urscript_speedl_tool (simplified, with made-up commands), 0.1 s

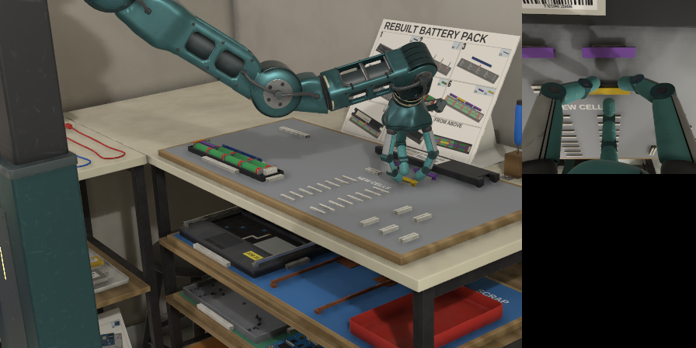R 256 556 1611, 0 100 0, 7 0 -100, 29, tips 0 -23 153, 20 11 152, -20 11 153. Base. Camera 594, -2 32 95, 100 6 0

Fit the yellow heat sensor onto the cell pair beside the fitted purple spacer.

speedl(in_tool([0.001, 0.000, 0.018, 0.00, 0.00, 0.00]), a=5)
rq_move(204)
set_thumb([0.000, 0.000, 0.000])
set_index([0.000, 0.000, 0.000])
set_middle([0.000, 0.000, 0.000])
set_base([0.000, 0.000, 0.00])
